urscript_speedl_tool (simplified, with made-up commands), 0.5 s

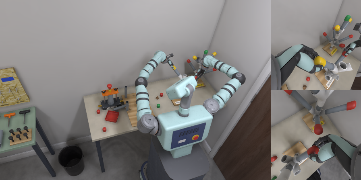R 566 1176 1312, -65 73 -23, 63 68 37, 22, tips 14 24 104, 22 60 106, 4 59 105. L 350 1072 1308, 65 71 -28, -7 -31 -95, 22, tips 13 -21 104, 20 -57 106, 4 -55 105. Base. Camera 1417, 2 72 69, 100 -3 0

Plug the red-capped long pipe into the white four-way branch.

right: speedl(in_tool([0.000, 0.000, -0.011, 0.00, 0.00, 0.00]), a=5)
right: rq_move(153)
right: set_thumb([-0.002, -0.049, 0.012])
right: set_index([0.002, 0.027, 0.003])
right: set_middle([-0.002, 0.028, 0.006])
left: speedl(in_tool([0.000, 0.001, -0.012, 0.00, 0.00, 0.00]), a=5)
left: rq_move(152)
left: set_thumb([-0.005, 0.054, 0.013])
left: set_index([0.003, -0.038, 0.007])
left: set_middle([0.000, -0.032, 0.007])
set_base([0.000, 0.000, 0.000])
